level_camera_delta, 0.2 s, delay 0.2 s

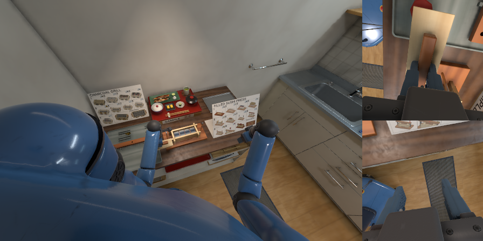R 376 633 329, 10 95 28, 95 -18 26, 64. L -151 783 364, -1 100 0, -29 0 96, 17. Base. Head 24 54. Camera 1742, 0 81 59, 100 0 0

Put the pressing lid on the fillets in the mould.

R500500500500500500500 L604489522500500499483 B500500500
